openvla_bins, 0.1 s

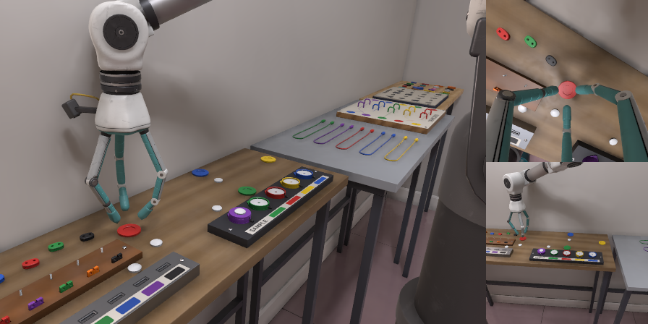R -194 82 689, -5 93 36, 57 -26 78, 34, tips 0 -23 200, 21 12 199, -20 12 200. Base. Camera 374, 6 -93 -35

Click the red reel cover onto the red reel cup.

128 130 129 128 128 128 66 128 125 128 131 130 128 125 130 128 128 128 128
